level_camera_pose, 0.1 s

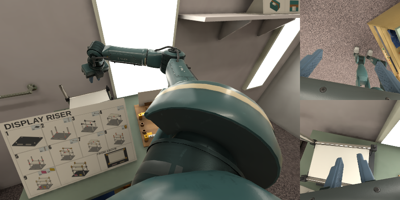R -301 310 575, -43 81 40, 69 1 72, 29. L -496 271 -222, 0 100 0, 44 0 90, 110. Base. Head -64 38. Camera 572, 0 62 78, 100 0 0
R425578394457581540569501572029 L376568194500600500544500590110 B500500500 E500500

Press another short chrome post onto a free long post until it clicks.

R440581396460583538571501571029
